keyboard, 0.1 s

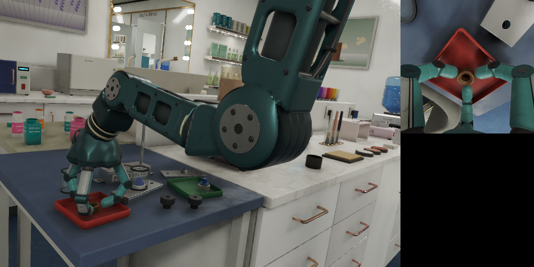R -178 273 580, 0 100 0, 87 0 -49, 33, tips 0 -26 136, 20 12 136, -22 13 136. Camera 1160, 2 18 98, 99 -11 0

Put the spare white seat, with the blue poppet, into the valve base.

> r9
